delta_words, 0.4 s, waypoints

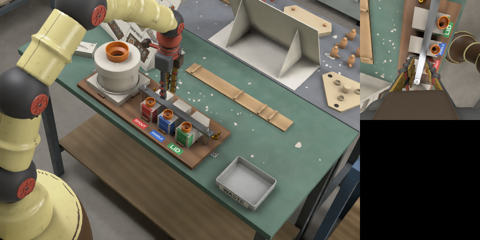R 28 1195 1188, 1 100 1, -45 1 -89, 31. Camera 1316, 5 75 66, 100 -6 0

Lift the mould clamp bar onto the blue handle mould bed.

R right 8 down 12 near 16 cw 14 close 1
